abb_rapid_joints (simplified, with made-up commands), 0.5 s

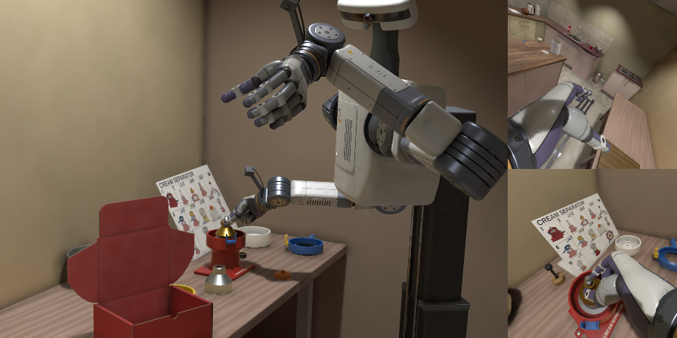R joints -40 22 28 122 -14 -56 121, 331 -554 158, 71 -12 -69, -17 -99 1, 10, tips 15 30 124, 15 65 125, 7 45 63, -10 43 55, -22 42 51. L joints 2 88 35 130 42 -106 138, 448 512 626, 87 16 -46, 19 -98 1, 96, tips 15 12 123, 21 -106 124, 4 -106 125, -13 -107 122, -28 -104 102. Torso joints 842. Base. Camera 596 1618 723, -15 -97 -18, -99 15 3
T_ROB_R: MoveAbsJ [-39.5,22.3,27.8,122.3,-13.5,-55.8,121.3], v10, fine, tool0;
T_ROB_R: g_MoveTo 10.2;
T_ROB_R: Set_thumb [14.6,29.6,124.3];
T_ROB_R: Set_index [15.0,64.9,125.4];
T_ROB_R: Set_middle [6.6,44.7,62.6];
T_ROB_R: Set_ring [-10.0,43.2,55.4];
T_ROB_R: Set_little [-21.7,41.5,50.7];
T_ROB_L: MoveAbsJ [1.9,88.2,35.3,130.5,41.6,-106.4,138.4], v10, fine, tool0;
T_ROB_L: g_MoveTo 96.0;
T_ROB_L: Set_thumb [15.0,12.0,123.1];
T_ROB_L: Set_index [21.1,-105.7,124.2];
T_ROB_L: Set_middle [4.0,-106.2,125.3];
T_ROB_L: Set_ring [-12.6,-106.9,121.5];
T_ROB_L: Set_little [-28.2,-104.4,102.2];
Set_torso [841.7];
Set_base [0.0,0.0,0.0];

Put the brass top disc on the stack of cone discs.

T_ROB_R: MoveAbsJ [-39.5,22.0,27.6,121.9,-14.0,-55.2,121.5], v10, fine, tool0;
T_ROB_R: g_MoveTo 24.0;
T_ROB_R: Set_thumb [14.6,19.1,124.3];
T_ROB_R: Set_index [14.9,74.9,125.6];
T_ROB_R: Set_middle [6.6,42.7,69.6];
T_ROB_R: Set_ring [-10.0,42.2,58.4];
T_ROB_R: Set_little [-21.7,40.5,53.7];
T_ROB_L: MoveAbsJ [1.9,88.4,35.3,130.4,41.7,-106.4,138.4], v10, fine, tool0;
Set_torso [840.6];
Set_base [0.1,0.0,0.0];
